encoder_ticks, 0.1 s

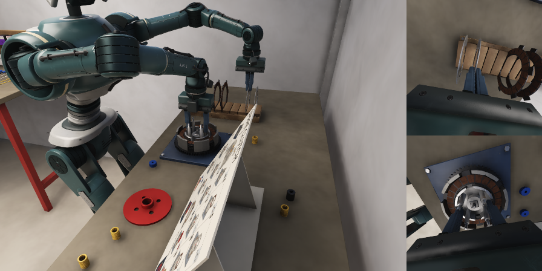R joints 102 11 -112 95 101 -71 -10, 421 0 82, 0 -1 -100, 100 0 0, 52. L joints 105 41 -114 75 104 -80 -59, 553 289 131, 0 0 -100, -100 -1 0, 2. Torso joints 417. Base. Camera 689 -748 531, -27 81 -52, 95 30 -3
3212,2178,774,3134,3197,1246,1930,52,3243,2520,751,2905,3237,1138,1373,2,417,0,0,2048

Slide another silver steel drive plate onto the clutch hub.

3244,2189,786,3143,3230,1235,1920,52,3260,2524,756,2911,3241,1122,1375,0,418,0,0,2048
